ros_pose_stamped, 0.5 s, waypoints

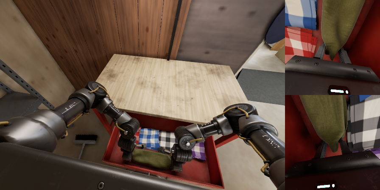R 257 -146 690, -7 0 -100, 100 1 -7, 41. L 257 119 691, -7 0 -100, -100 0 7, 41. Base. Camera 126 14 1458, 63 12 -77, 18 -98 0
right_pose: {position: {x: 0.2571, y: -0.1458, z: 0.6903}, orientation: {x: -0.704, y: -0.709, z: 0.027, w: 0.026}}
right_gripper: {position: 0.0406}
left_pose: {position: {x: 0.2572, y: 0.1185, z: 0.6911}, orientation: {x: 0.708, y: -0.705, z: -0.025, w: 0.024}}
left_gripper: {position: 0.0405}
base: {forward: 0.0000, left: 0.0000, turn_left: 0.000}

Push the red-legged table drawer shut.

right_pose: {position: {x: 0.2580, y: -0.1591, z: 0.6986}, orientation: {x: -0.704, y: -0.709, z: 0.025, w: 0.025}}
left_pose: {position: {x: 0.2579, y: 0.1317, z: 0.6985}, orientation: {x: 0.708, y: -0.705, z: -0.025, w: 0.023}}
base: {forward: 0.0002, left: 0.0000, turn_left: 0.000}
